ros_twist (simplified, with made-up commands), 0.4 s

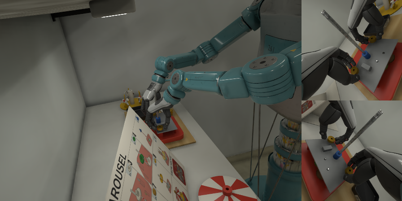R 596 -135 882, 0 -1 -100, 86 51 0, 27, tips 16 27 124, 24 68 125, 6 69 125. L 582 -12 883, 0 1 -100, -95 30 0, 28, tips 14 -25 124, 24 -68 125, 6 -69 125. Base. Camera 624 678 1338, -3 -90 -44, -99 9 -13

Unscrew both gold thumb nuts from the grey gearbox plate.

right_twist: {linear: {x: 0.001, y: 0.001, z: 0.001}, angular: {x: 0.00, y: 0.00, z: -1.36}}
right_gripper: {position: 0.030}
right_thumb: {thumb_x: -0.001, thumb_y: -0.003, thumb_z: 0.000}
right_index: {index_x: 0.000, index_y: 0.003, index_z: 0.000}
right_middle: {middle_x: 0.000, middle_y: 0.000, middle_z: 0.000}
left_twist: {linear: {x: 0.000, y: 0.001, z: -0.001}, angular: {x: 0.01, y: 0.01, z: -1.37}}
left_gripper: {position: 0.031}
left_thumb: {thumb_x: 0.000, thumb_y: 0.000, thumb_z: 0.000}
left_index: {index_x: 0.000, index_y: 0.000, index_z: 0.000}
left_middle: {middle_x: 0.000, middle_y: 0.000, middle_z: 0.000}
cmd_vel: {linear: {x: 0.000, y: 0.000}, angular: {z: 0.000}}
